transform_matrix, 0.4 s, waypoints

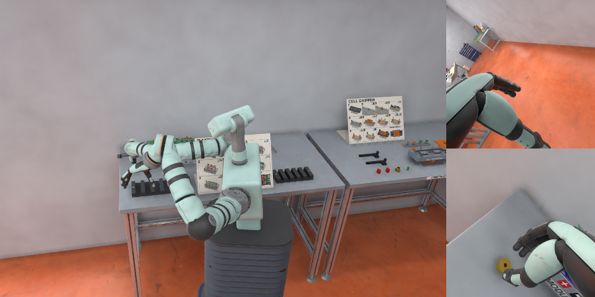R 622 -400 56, 0 0 -100, 22 -98 0, 30, tips 12 18 105, 20 61 105, 5 61 105. L 399 301 455, 0 0 -100, -100 0 0, 81, tips 13 10 103, 18 -89 104, 3 -90 105. Base. Camera 89 1380 1287, 2 -85 -52, -100 -4 4
right matrix: 0.976 0.219 0.001 0.622 0.219 -0.976 -0.001 -0.400 0.001 0.001 -1.000 0.056; gripper: 0.030; thumb: 0.012 0.018 0.105; index: 0.020 0.061 0.105; middle: 0.005 0.061 0.105
left matrix: -0.001 -1.000 0.003 0.399 -1.000 0.001 0.003 0.301 -0.003 -0.003 -1.000 0.455; gripper: 0.081; thumb: 0.013 0.010 0.103; index: 0.018 -0.089 0.104; middle: 0.003 -0.090 0.105
base: 0.000 0.000 0.000

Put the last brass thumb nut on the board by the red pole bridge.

right matrix: 0.975 0.221 0.008 0.621 0.221 -0.975 0.003 -0.401 0.008 -0.002 -1.000 0.052; thumb: 0.013 0.018 0.105; middle: 0.005 0.061 0.106
left matrix: -0.001 -1.000 0.004 0.399 -1.000 0.001 0.006 0.301 -0.006 -0.004 -1.000 0.456
